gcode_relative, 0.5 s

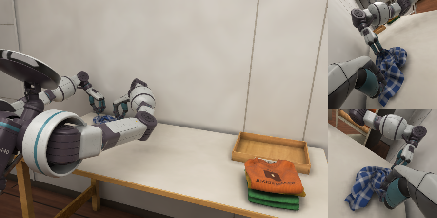R 924 71 854, 0 3 -100, -1 100 3, 0, tips 22 51 151, 30 69 153, 6 66 152. L 951 274 855, 1 -4 -100, -14 99 -4, 0, tips 19 -56 150, 30 -65 154, 6 -65 153. Base. Camera -630 -928 1487, 87 39 -30, 41 -91 3

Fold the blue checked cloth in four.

T2 G91 G1 X4.1 Y-1.0 Z0.8 A0.2 B0.0 C0.0 S13.5
T2 M100 (thumb) -1.3 31.8 7.9
T2 M100 (index) 1.5 -28.7 6.0
T2 M100 (middle) -1.2 -23.4 3.6
